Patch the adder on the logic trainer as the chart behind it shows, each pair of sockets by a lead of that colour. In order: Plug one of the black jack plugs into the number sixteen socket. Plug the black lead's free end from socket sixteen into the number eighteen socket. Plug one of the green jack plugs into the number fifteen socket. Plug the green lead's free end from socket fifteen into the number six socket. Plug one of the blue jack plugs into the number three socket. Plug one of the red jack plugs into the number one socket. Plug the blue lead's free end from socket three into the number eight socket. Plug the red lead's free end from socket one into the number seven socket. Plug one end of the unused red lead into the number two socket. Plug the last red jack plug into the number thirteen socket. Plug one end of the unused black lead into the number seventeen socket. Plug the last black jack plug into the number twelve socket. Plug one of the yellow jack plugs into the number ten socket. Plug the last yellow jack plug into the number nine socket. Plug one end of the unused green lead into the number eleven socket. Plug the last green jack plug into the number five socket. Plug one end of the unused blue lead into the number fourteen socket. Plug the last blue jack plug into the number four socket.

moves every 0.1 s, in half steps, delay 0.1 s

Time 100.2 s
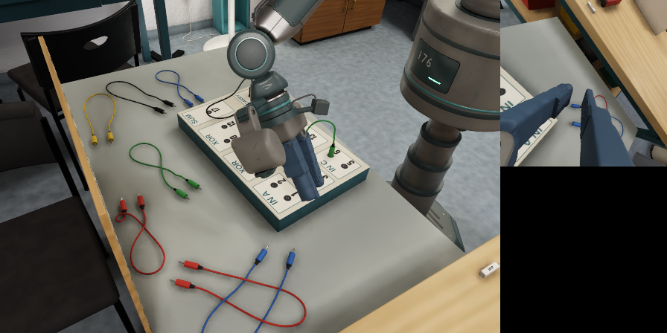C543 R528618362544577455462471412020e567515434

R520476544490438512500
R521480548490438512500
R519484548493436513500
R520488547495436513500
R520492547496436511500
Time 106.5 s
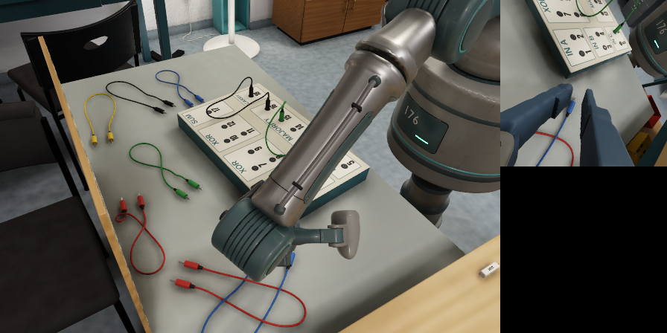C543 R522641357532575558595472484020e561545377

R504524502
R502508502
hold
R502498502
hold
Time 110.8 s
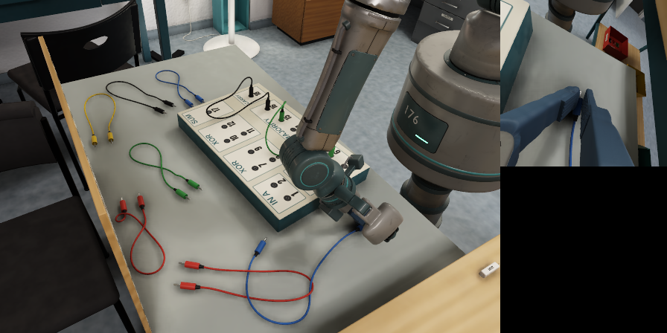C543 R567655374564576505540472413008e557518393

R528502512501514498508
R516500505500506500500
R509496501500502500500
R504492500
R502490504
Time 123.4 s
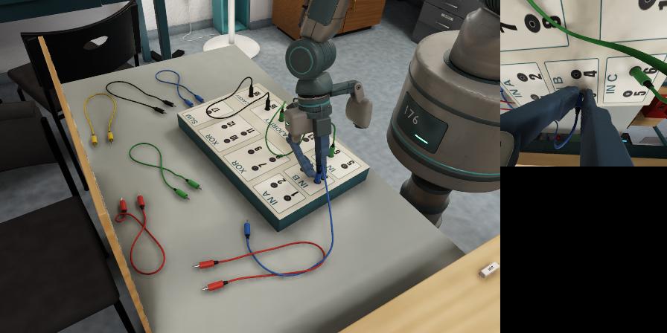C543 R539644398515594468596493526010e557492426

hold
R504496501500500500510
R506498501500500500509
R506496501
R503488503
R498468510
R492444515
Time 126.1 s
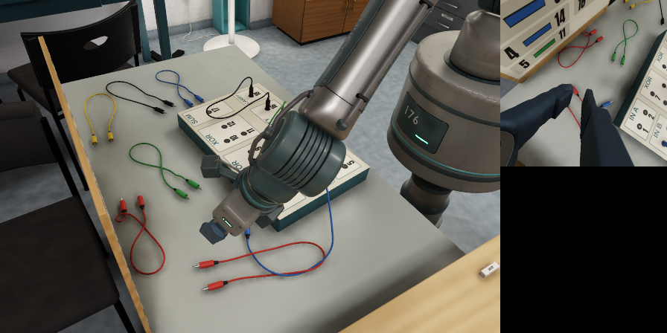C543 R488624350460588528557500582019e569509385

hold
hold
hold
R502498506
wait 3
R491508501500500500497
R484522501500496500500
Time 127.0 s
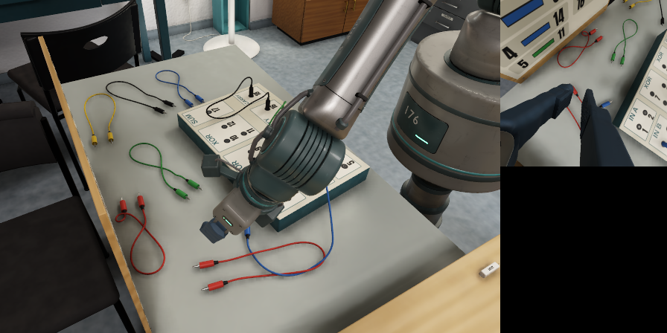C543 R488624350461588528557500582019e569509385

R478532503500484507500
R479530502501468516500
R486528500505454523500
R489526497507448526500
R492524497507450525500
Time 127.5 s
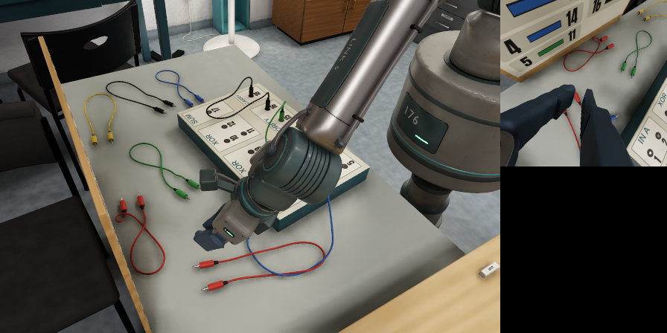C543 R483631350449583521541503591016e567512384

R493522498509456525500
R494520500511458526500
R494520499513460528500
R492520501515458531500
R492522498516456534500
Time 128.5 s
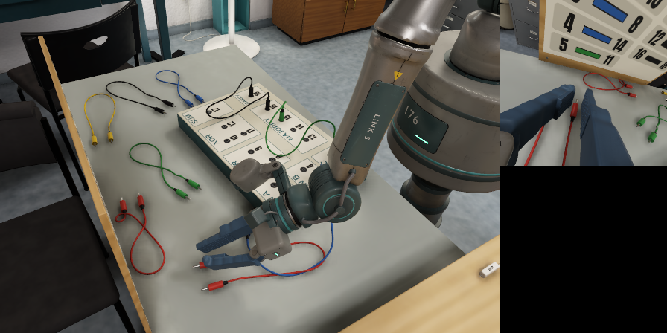C543 R479644349414550488477484596016e563524382

hold
hold
hold
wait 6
R500496500
hold
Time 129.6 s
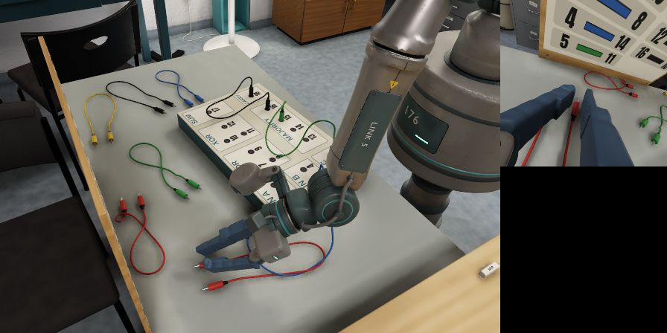C543 R479646349414550488477484596016e562526382

hold
hold
R500504504
R499512506
R498520508
R499522506
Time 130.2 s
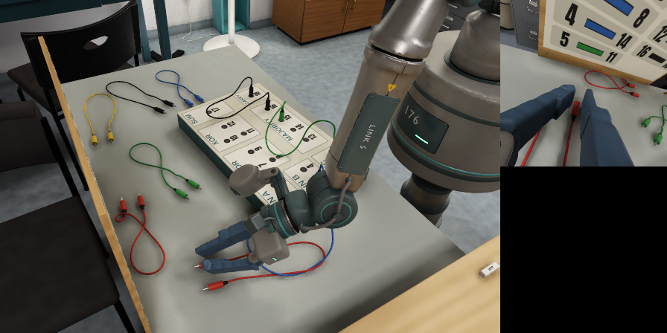C543 R478648349414550488477484596016e562527382

R500524507
R500522507
R500518504
R499510502
R501504503500498500500
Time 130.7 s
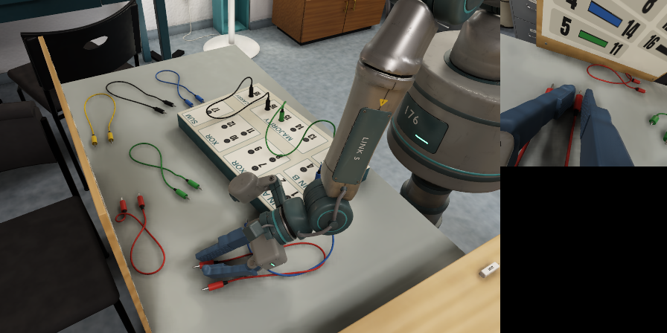C543 R478653350414549488477484596015e560532381

R501504503500498500503
R501504503500500500503
R501504503500500500485
R501504503501500498500
hold
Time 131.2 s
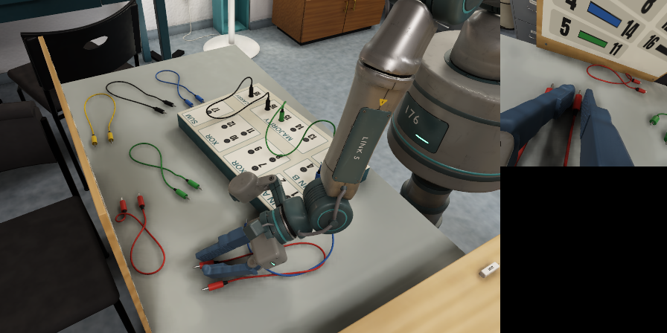C543 R478653350414549487477484596016e560533381

hold
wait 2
R501502503
R501496503
R501488503
R501474503
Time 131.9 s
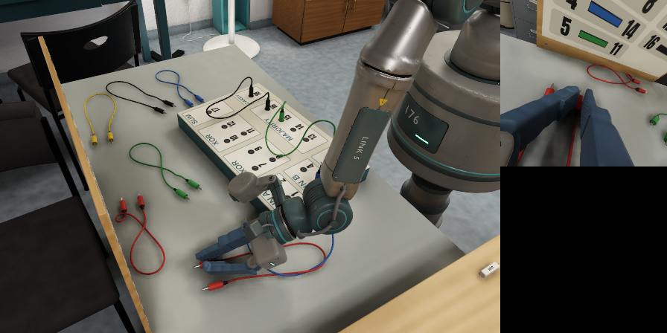C543 R478653350414549487477484596009e560532381

R502460501
R502450501
R503456502
R501466503
R501482503
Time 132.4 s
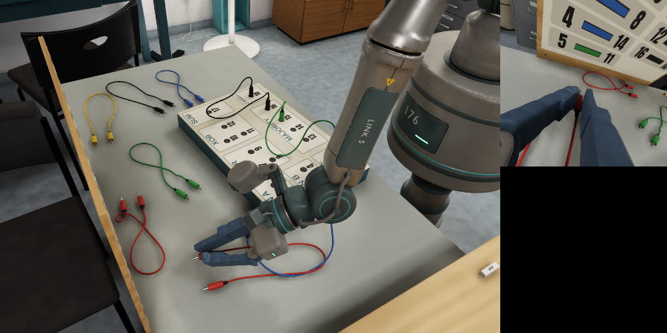C543 R478645350414550487476484596009e562525383

hold
hold
hold
R501486503502504497500
R501476505503508490500
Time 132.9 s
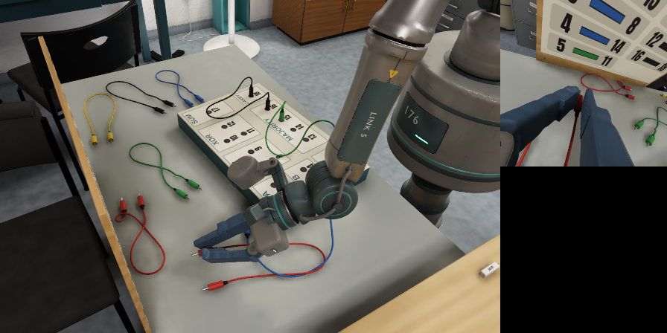C543 R478643350414550487477484596009e562523383

R503462506506514481500
R506458510508518473500
R508454511509520469500
R511454514508522466500
R515454517508522469500
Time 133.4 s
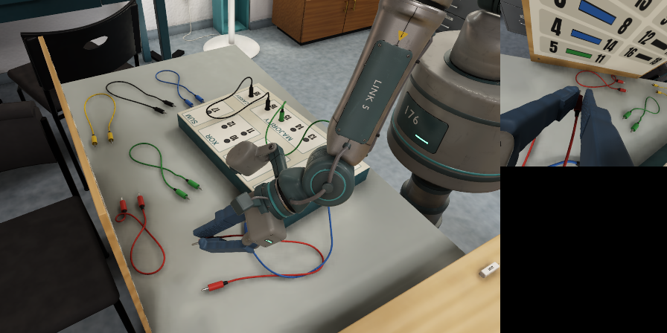C543 R479635352423564500485482597009e566513385

R519454519507520468500
R527458529508520467500
R536456536508524463500
R556464554506528454500
R573472568504530446500
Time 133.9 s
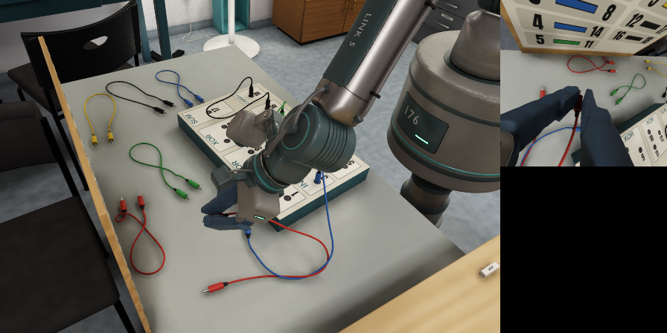C543 R484625357445582516497478598009e569502390

R587484580500530439500
R592492581495530435500
R592500578487528436500
R590504575482528437500
R584510570477526438500
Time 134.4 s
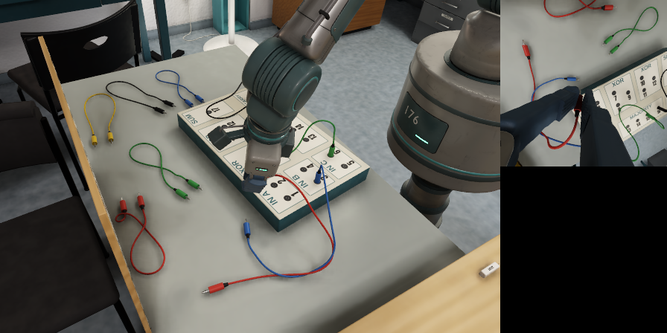C543 R504621373494598521510480597009e567495401

R576518561476526436500
R558536541476524441500
R540554525477520448500
R521566511485514464500
R512564507493508481500
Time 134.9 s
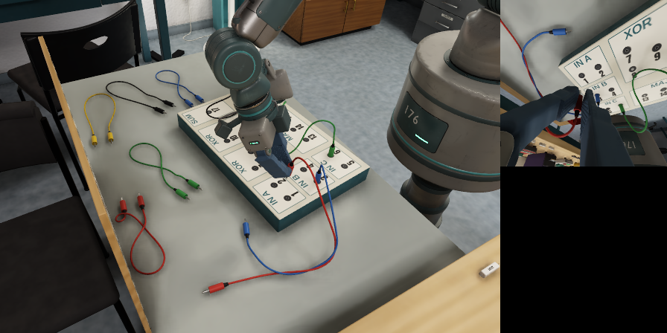C543 R519628385543590497522492597009e554503413

R507548502
R505530503
R502514501
hold
hold
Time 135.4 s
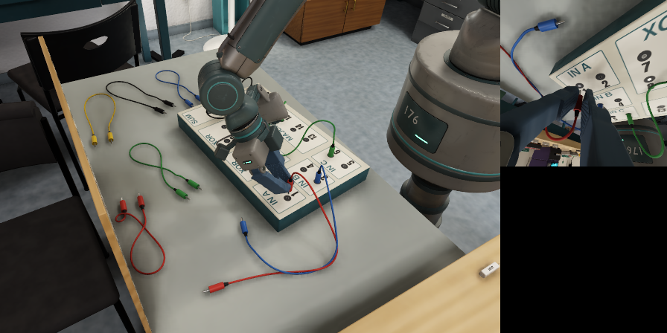C543 R520639386550586493525493597010e548513414

hold
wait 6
R502498499
hold
hold
hold
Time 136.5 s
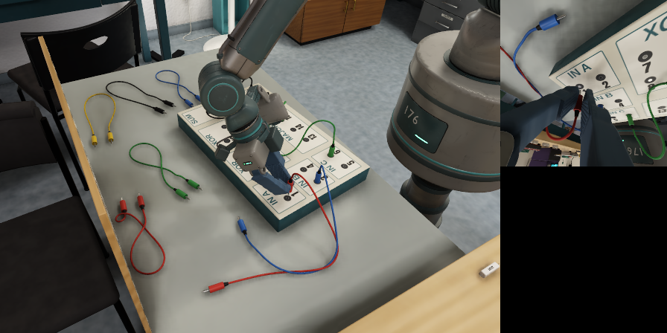C543 R520639385550586493525493597010e548513413

R500502500498500501500
R499506498496500501500
R499510498496500501500
R499508498
R502512499
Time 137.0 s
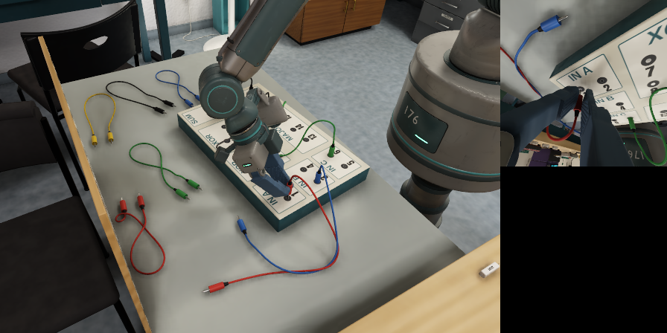C543 R520641385550586492525495597010e548514414

R502514499
hold
R501506502
hold
hold
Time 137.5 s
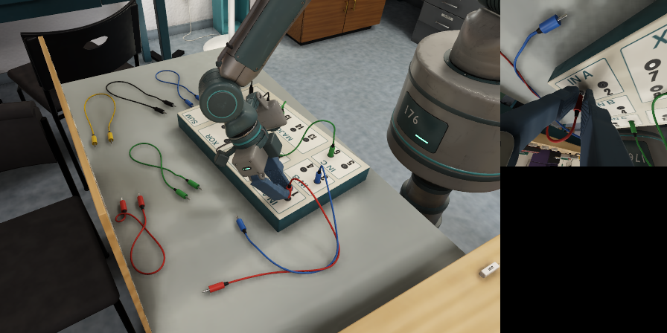C543 R520643385550586491525495597009e547516413

hold
R502498501500500500510
R503496503500500500506
hold
R503496503501500504500
R504494501506500521500
R506492500511500538500
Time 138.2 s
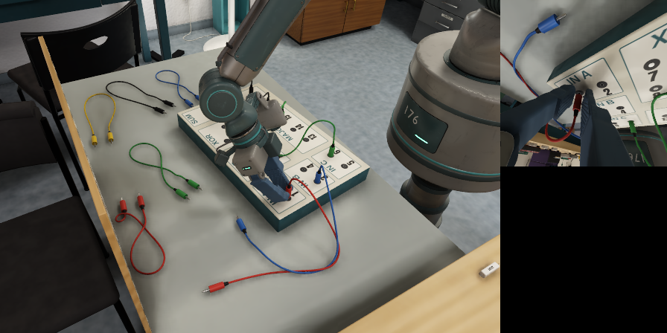C543 R520643385550586491525495597016e547516414

R512488497514500548500
R510490497514500548500
R505492496510498541500
R503494497506498527484
R501496498504500513500
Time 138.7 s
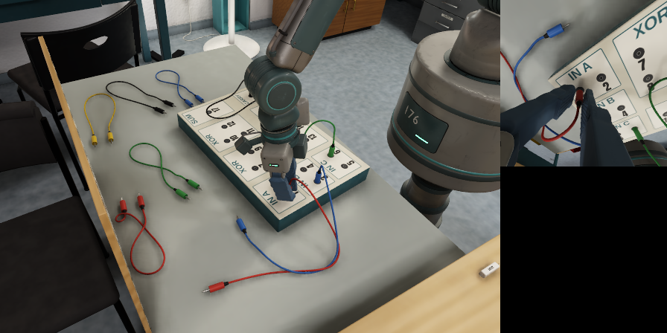C543 R521642385517599501527495596016e559499409

hold
hold
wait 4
R501500502
hold
hold
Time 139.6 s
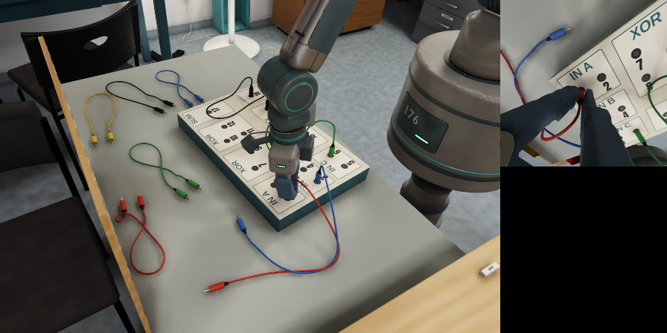C543 R522641384511599502527495596011e561497408

R502502501499500502500
R502502501497500505500
R502506501
R502510501
R502514501498500501500
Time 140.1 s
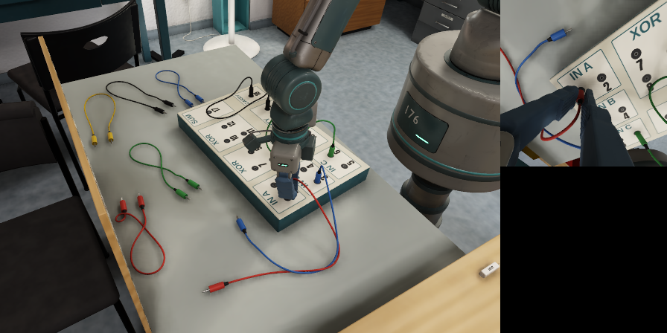C543 R522642384509600501527497596011e561497408

R502516501
R502520501
R502522501
hold
hold
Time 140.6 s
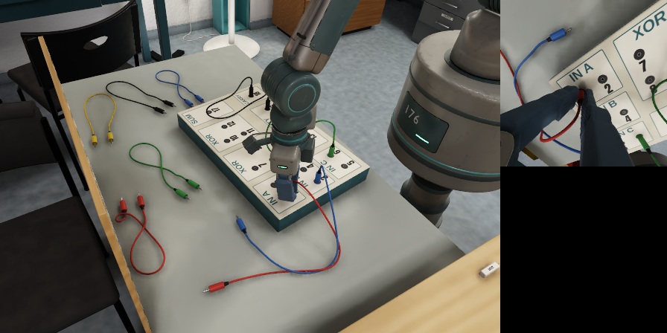C543 R521643384509600500527497596011e560498408

hold
R502502501
R502492501
R502490501
hold
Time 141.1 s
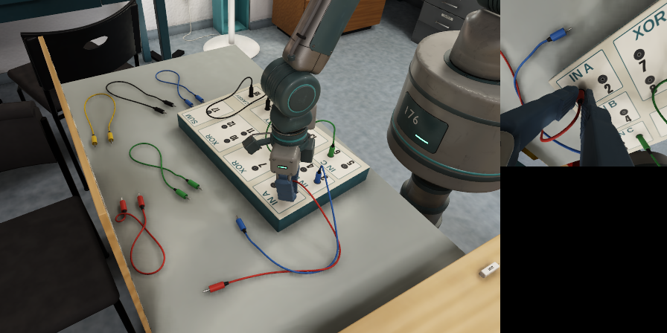C543 R521643384509600500527497596011e561498408

R502490501500500500500
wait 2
R503494503500500500510
R504498505500500500506
R504496505
R502488506
R499466502
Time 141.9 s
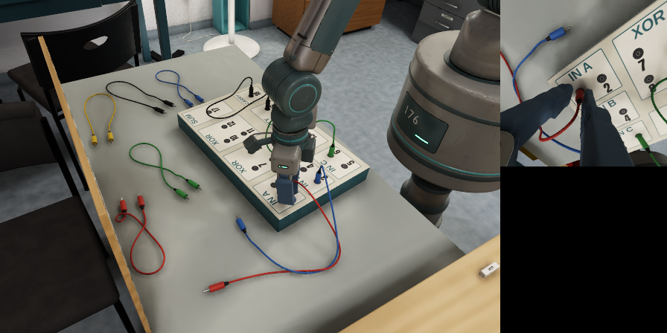C543 R522643385509600501527497596017e561497408

R496440501
R489412499510506506500
R480400495520514511500
R464416485533522520500
R449442479542526526500
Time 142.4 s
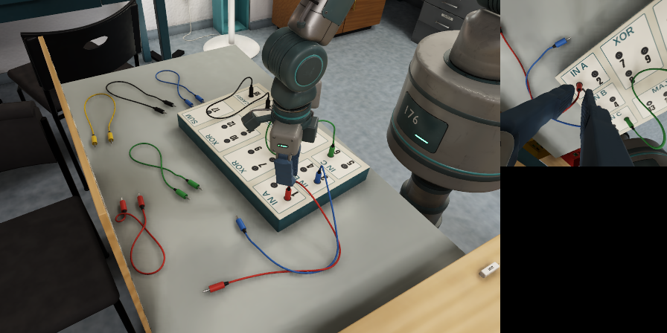C543 R519627385506600506531492595017e568488410

R438470472546530532500
R432484468545530535500
R432500469543528539500
R431512469543526542500
R443532474542526547500
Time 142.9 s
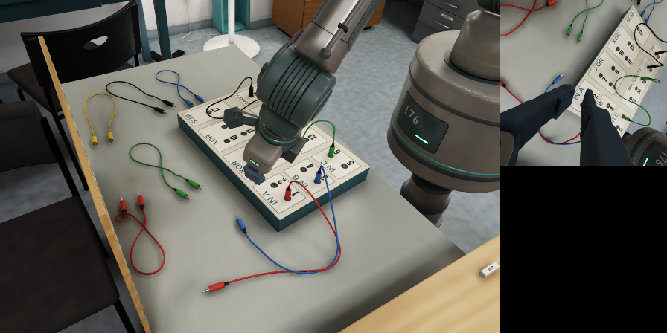C543 R506619379489592538555473579017e569498395

R455550481540524548500
R472572491536520548500
R480586497531516544500
R494590502521508529500
R502582506509502513500
